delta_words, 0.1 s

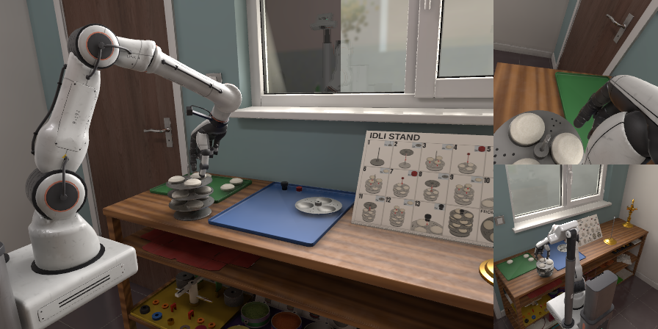R -191 341 1276, -19 98 -9, -42 0 91, 43, tips 21 22 176, 21 111 178, 9 62 106, -14 57 93, -31 56 83. Base. Camera 1312, -1 25 97, 100 6 0

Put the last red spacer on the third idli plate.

R right 16 up 21 away 5 cw 4 open 1t500500500i500500500m500500500r500500500l501499501 B500500500
